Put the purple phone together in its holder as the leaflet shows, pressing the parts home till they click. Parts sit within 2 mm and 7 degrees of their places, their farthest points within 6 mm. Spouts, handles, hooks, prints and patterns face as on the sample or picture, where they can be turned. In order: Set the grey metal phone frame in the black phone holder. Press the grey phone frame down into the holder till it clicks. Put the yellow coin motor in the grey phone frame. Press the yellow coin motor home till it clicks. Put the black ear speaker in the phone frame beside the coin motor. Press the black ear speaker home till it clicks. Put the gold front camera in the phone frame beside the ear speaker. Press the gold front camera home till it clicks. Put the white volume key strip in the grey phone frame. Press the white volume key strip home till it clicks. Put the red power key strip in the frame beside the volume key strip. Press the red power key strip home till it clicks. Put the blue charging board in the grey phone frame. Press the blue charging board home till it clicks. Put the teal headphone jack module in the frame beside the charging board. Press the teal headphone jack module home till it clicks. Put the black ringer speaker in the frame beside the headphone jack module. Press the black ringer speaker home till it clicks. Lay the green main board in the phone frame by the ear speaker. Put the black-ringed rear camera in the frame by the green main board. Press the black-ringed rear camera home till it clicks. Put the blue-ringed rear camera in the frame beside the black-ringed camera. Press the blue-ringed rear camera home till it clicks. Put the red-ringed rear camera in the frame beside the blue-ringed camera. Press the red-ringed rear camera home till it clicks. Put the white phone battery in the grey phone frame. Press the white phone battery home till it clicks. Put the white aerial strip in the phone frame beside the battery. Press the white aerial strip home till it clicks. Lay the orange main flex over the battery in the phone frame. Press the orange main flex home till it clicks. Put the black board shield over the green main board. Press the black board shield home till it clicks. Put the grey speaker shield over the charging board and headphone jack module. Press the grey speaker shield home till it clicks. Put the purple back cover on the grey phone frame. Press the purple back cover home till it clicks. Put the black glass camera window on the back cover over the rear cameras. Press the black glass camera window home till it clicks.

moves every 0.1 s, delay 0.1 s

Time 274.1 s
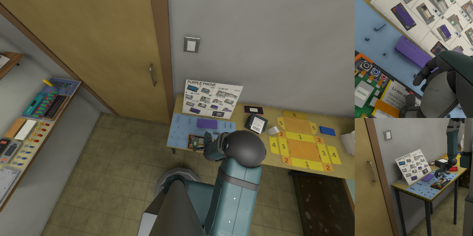C566 R553720301501600507528493596010t517529606i518565608m506543574e547581263 E600566

R499504494
R498503497500500500500
R497501497
R497501497t500500501
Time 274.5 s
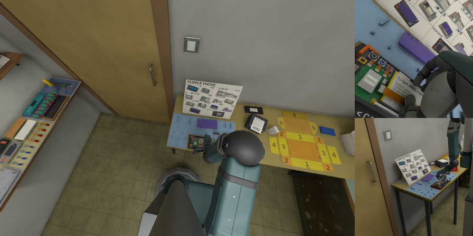C566 R553722298502600507528493596010t517529606i518565608m506543574e547583263 E600566

hold
R499498500
R500495501
R501494504500500500500
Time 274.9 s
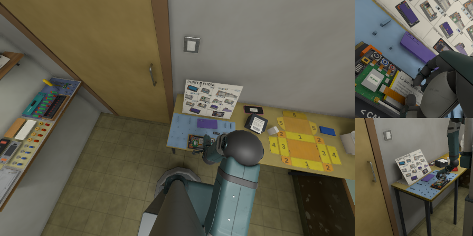C566 R552721298502600507528493596010t517529606i518565608m506543574e547583263 E600566

R503495508
R503497511
R503498511
R502499506
